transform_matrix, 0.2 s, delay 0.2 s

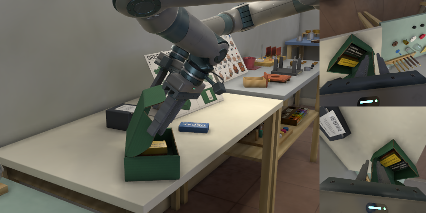R 655 -42 940, 41 34 -85, -85 49 -22, 29. L 525 215 941, 52 14 -85, 13 96 24, 30. Base. Camera 130 1098 1278, 38 -88 -27, -92 -39 -2
right matrix: -0.340 -0.845 0.412 0.655 -0.805 0.488 0.337 -0.042 -0.486 -0.218 -0.846 0.940; gripper: 0.029
left matrix: -0.846 0.134 0.517 0.525 0.237 0.962 0.137 0.215 -0.478 0.239 -0.845 0.941; gripper: 0.030
base: 0.000 0.000 0.000

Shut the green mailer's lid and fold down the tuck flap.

right matrix: -0.340 -0.843 0.416 0.656 -0.804 0.490 0.337 -0.041 -0.488 -0.219 -0.845 0.937
left matrix: -0.844 0.135 0.519 0.526 0.237 0.962 0.136 0.216 -0.481 0.237 -0.844 0.938
